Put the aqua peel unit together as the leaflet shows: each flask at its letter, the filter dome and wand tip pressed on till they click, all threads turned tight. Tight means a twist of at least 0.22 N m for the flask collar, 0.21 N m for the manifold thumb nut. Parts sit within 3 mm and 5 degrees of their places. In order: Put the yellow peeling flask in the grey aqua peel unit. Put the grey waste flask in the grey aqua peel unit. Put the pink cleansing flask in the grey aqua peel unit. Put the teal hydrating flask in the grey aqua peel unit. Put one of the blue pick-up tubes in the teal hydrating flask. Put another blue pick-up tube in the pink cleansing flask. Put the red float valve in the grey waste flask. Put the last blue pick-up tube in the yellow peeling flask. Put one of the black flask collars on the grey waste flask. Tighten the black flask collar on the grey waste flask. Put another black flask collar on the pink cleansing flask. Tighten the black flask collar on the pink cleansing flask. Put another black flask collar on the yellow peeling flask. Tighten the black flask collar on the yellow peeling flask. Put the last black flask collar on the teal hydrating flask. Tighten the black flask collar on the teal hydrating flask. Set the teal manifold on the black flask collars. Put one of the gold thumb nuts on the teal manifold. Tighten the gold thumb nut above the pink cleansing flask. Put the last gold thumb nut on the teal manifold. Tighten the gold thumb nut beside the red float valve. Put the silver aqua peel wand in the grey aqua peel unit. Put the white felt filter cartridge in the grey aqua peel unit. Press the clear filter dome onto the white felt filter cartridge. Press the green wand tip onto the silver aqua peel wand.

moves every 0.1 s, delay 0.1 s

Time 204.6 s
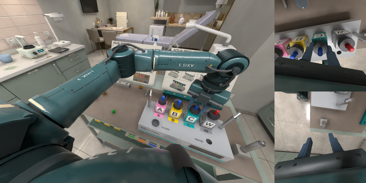C543 R612570271500600500502500600049e633534202 L564588308499600500567501425037e490537320

L500500500501520500500
L500500500501515500500
L500500500500509500500
hold
hold
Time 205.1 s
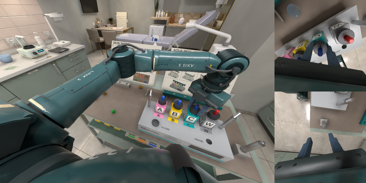C543 R612570271500600500502500600049e633534202 L564588308499600500545501411037e490537320

L499500500500502500512
hold
hold
hold
R500501501500499500503 L500498500500499500500
R497504509500491500500 L499488500500498500500
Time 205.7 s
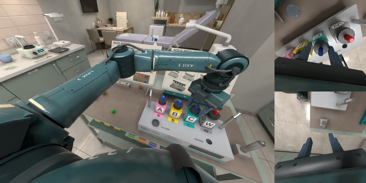C543 R612570271500600500502500600049e633534201 L564588308499600500543501410049e490537320

R494508519500482501500 L495477501500495500500
R490514532499469502500 L482467505500490500500
R487519543499458502500 L467463508500486500500
R485522549499453502500 L454468511500484500500
R485523549499452503500e493494552 L446477512500483501500
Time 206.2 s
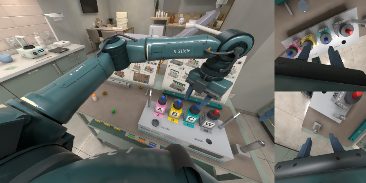C543 R608576284498600498459501591052e633531215 L556575309499600501555501417049e483531323

R486523549499451502500e489496554 L443484513500482501500e443486513
R486522549499450501500e485500555 L442488513499482500500e441484508
R486522550498450501500 L440492513499482501500e440492505
R486523550497451500500 L440494513499483501500e441498501
R487523549498451500500 L440496514500483501500
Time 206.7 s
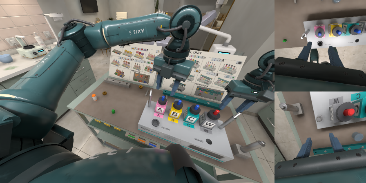C543 R601588310498600491403500523052e627530244 L526566316499600501579501439049e453524329

R487523549498451499500 L440497513500482501500
R488523549498451498500 L440498513500482501500
R488524550498451498500 L440499514499483500500
R489525549498452498500 L440500514499483500500
R489525545499455497500 L440501513500483501500e447507473
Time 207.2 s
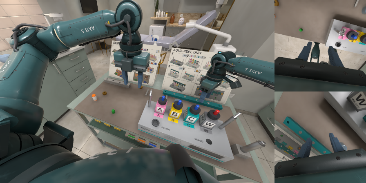C543 R593601337508599488422499437052e608537271 L494564324499600500595501468049e421527324

R493523531500467497500 L441502513500483501500
R497519517500480498500 L441502513500483501500
R500511508501491499500 L442505513500482501500
L445508513500483501500
L458511510500487501500
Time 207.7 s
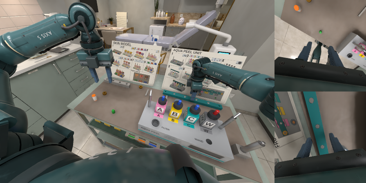C543 R590611351516598493464499407052e592545282 L465565330499600500600501496049e395534307

L473512506500491501500
L487509503
R501500500
hold
hold
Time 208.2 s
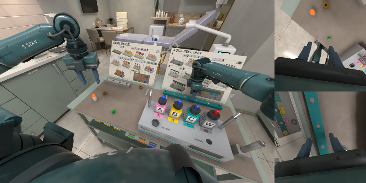C543 R590611351516598494464500407052e593545281 L449570334498600499599502514049e387538299

R500505500 L500500500500499500500
R499510500
R499513500
R500513500
R500511500
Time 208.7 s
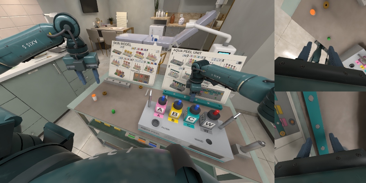C543 R590615351516598494464500407052e592547282 L449570334498600499599502515049e387538299

R500507500
hold
R500501500
R500500500500500500470
hold
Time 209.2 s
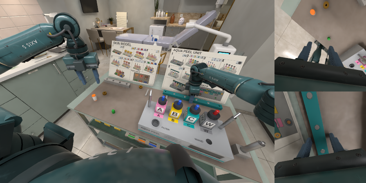C543 R590618351516598494464500407052e592548282 L449570334498600499599502515049e387538299

hold
R500500500
hold
hold
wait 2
R500491500
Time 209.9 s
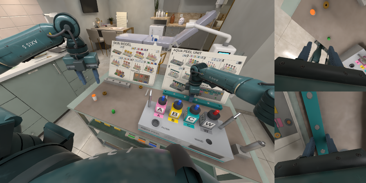C543 R590618351516598494464500407032e591548282 L449570334498600499599502515049e387538299

R498480499
R494465493 L500499500
R488456485
R482454478499500500500
R477458473
